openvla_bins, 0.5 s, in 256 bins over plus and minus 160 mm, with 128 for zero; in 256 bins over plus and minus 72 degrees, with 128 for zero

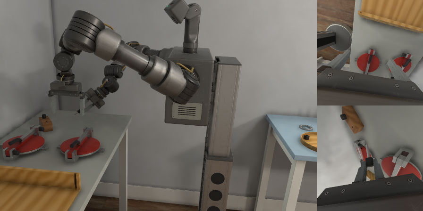R -411 25 1530, -74 67 -8, 63 73 28, 20. L -367 24 1165, -5 94 33, -99 -8 9, 110. Base. Camera 688, 4 -94 -33

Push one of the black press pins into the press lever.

203 148 110 170 86 139 1 128 128 127 128 128 128 254 128 128 128
